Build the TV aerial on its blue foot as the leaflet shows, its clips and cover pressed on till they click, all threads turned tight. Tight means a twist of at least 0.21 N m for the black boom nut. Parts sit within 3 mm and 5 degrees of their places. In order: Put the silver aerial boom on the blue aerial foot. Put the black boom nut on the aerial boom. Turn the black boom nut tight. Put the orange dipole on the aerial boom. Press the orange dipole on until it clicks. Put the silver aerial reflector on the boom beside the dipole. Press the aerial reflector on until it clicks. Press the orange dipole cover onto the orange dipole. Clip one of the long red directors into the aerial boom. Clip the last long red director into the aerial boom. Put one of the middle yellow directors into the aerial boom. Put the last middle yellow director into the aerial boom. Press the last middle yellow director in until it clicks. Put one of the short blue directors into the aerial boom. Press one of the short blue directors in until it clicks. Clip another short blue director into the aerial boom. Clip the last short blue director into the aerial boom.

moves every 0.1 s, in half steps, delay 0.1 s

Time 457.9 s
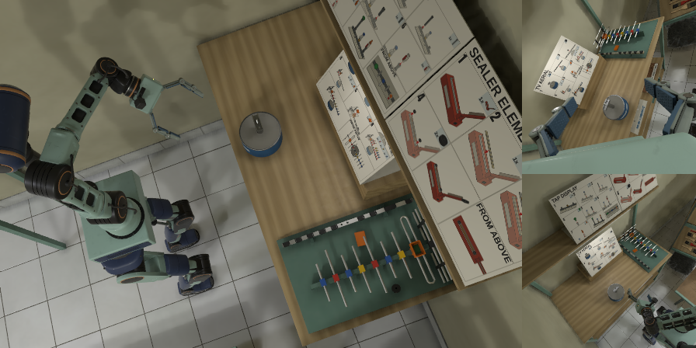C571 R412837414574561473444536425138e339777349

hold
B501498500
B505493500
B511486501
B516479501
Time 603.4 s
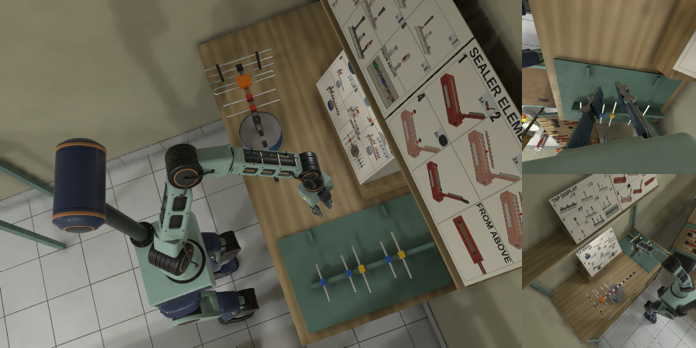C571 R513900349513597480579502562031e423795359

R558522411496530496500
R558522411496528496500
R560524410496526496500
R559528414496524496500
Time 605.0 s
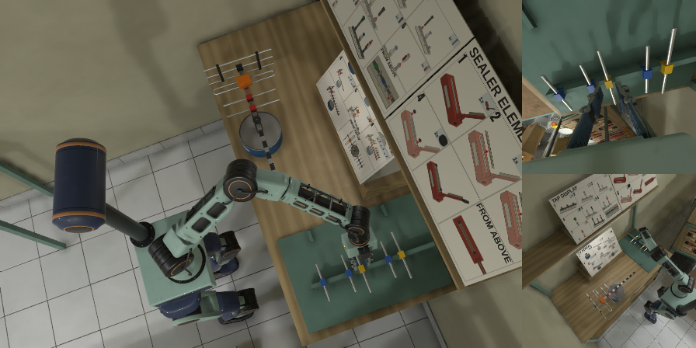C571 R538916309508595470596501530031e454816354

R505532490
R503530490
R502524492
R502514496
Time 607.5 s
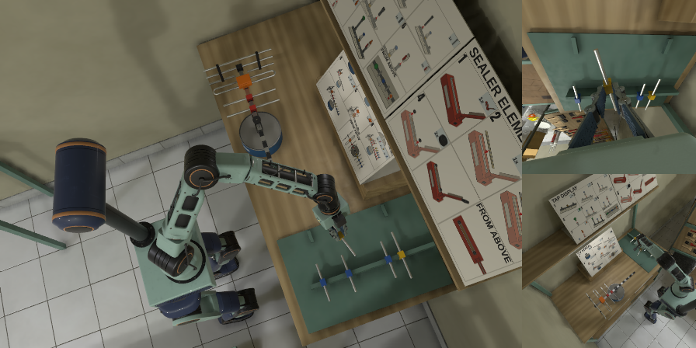C571 R518901337519595474580500560017e426796359

R438474590500460502500
R440476588500462502500
R438476592500460502500
R438476592500458502500
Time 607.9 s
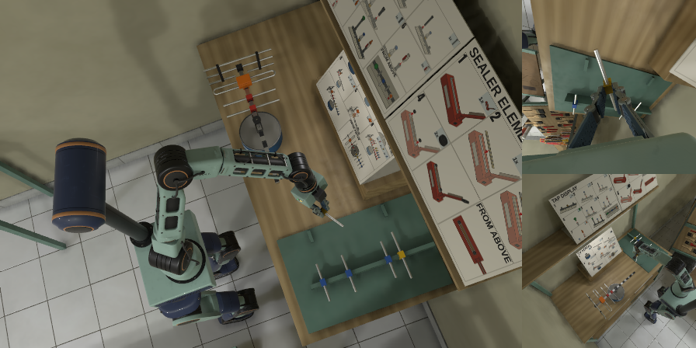C571 R505895357526595481559501581017e410788355

R438478590500458502500
R438480590500460502500
R438482592500460502500
R438482592502460502500
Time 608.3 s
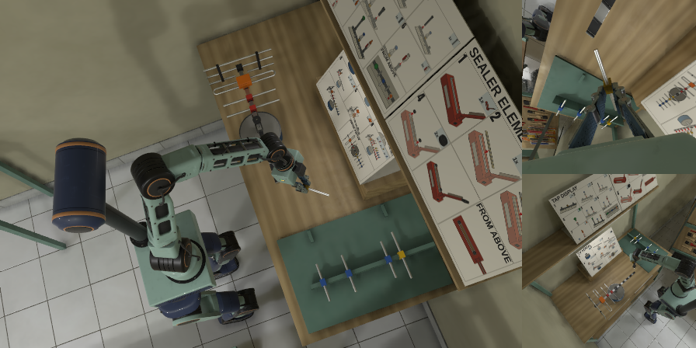C571 R491891376530595489531501595017e401784349

R438484592502460502500
R440484590500462502500
R438486592500462502500e478500499
R436488592500464500500
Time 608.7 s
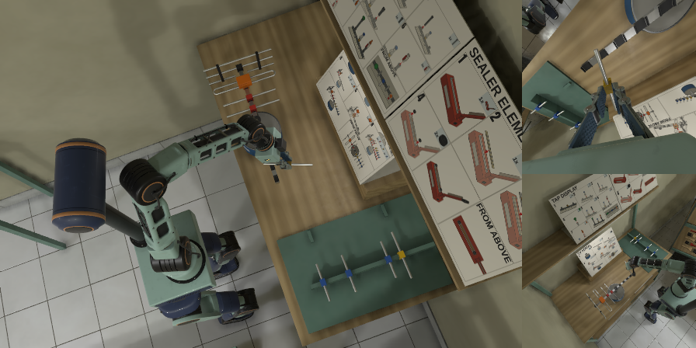C571 R478887396531595498502502600017e396782346

R436490594502468500500
R438494592502470502500
R442500589502474502500
R447506579500480500500
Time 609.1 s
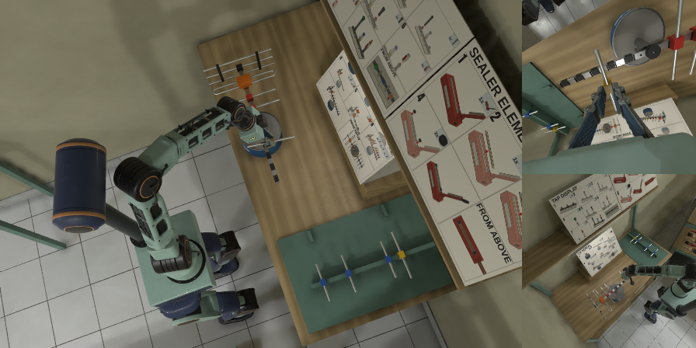C571 R464886416530595505480501598017e393784349

R458510560500486500500
R476516537
R489514517
R498508506
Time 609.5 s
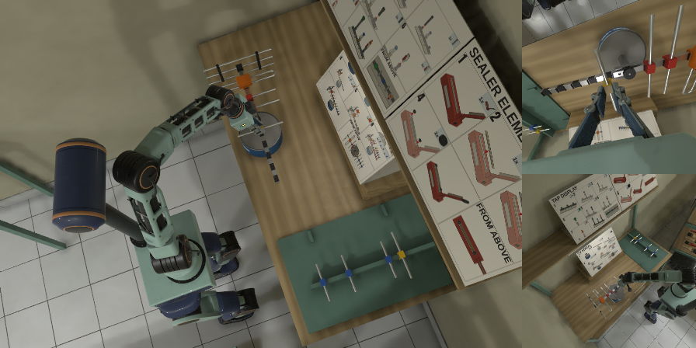C571 R458889425530595506474502596017e391786354

hold
hold
hold
R496510498502500496500
R494520498504498492500
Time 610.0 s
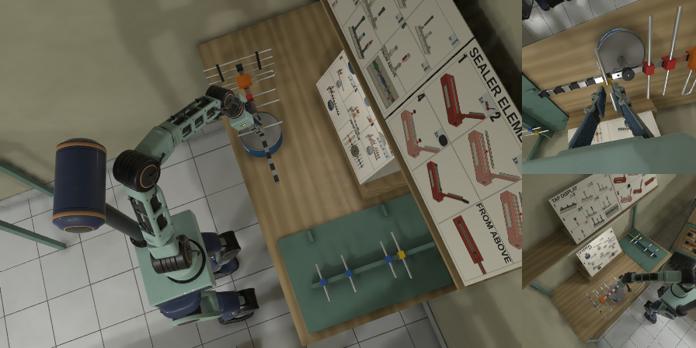C571 R458889426530595507474501596017e391786354

R496526500504498492500
R498528498
R500528500
R498524500
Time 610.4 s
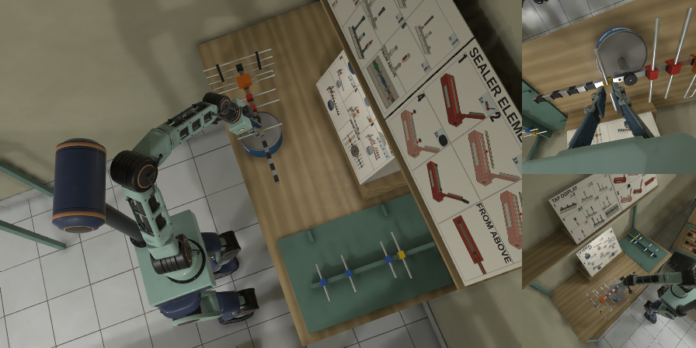C571 R457895425534593510473500596017e389787355

R498524500
R498522500
R496522500
hold
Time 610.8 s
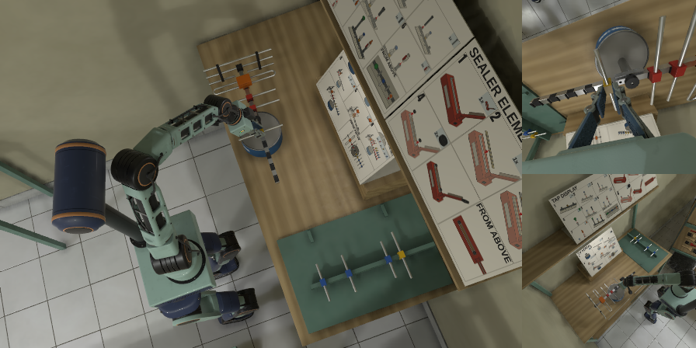C571 R457897425534593510473499596017e389787357

R496512500
R496500500
R496496500
R496492500
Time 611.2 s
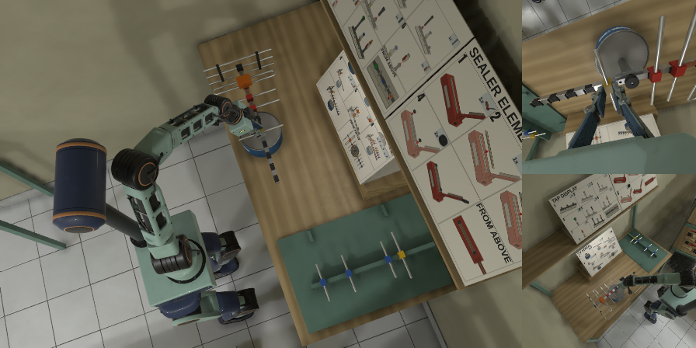C571 R457897425533594509473500596017e390787356

hold
hold
R494490500500500498510
R494490500500500498509
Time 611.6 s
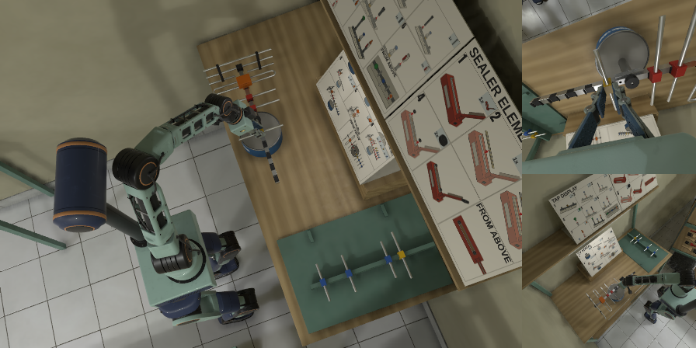C571 R457897425533594509473500596018e389787356

hold
R502502500
R500494498
R494480496500500502500
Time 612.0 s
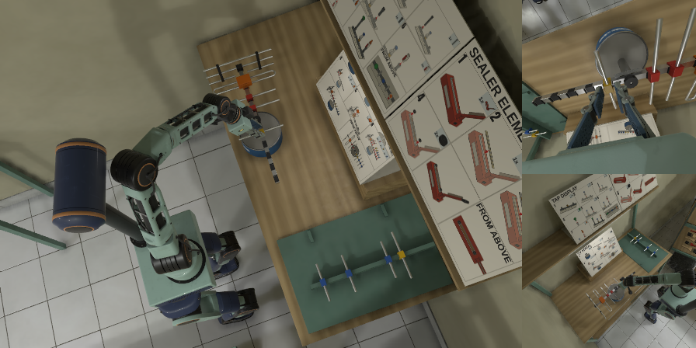C571 R457896425534594509473500596026e389786355

R495472490
R505472482e498488474
R520478467502504500500e502488474
R535484452502508502500
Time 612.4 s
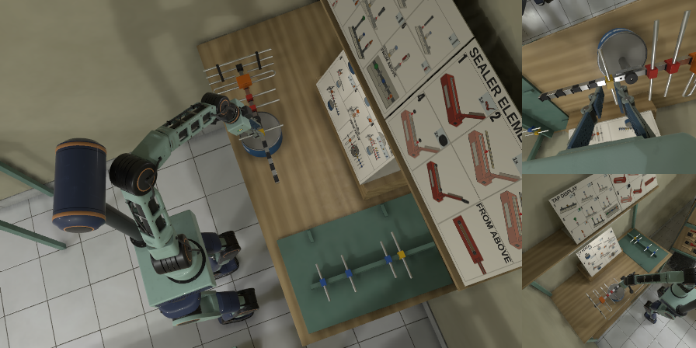C571 R457890422533594509473500596026e389784350

R552490439504514502500
R564496430504520502500
R571500420504524502500
R575502421506526502500
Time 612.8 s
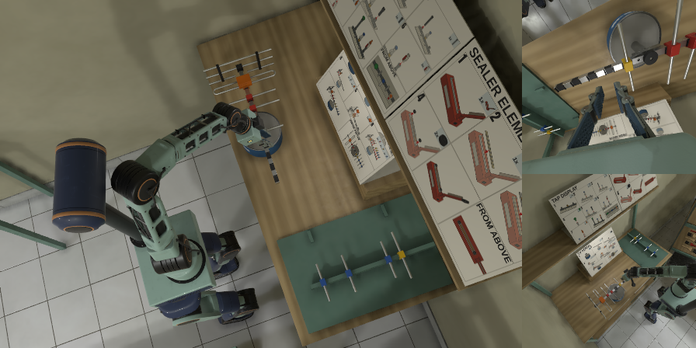C571 R469888409532594508485496599026e394782344

R575506423506528502500
R575510423506530502500
R575512423506532500500
R575510424506532500500
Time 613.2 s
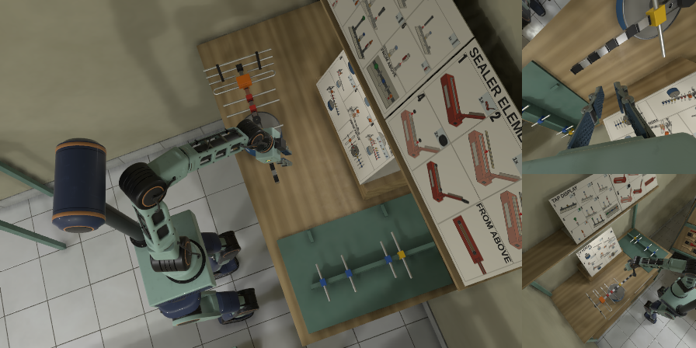C571 R485890392532595506507491599026e400782343

R577512423506534502500
R577514425506534502500
R577514423508536500500
R575514426508534499500e543518525
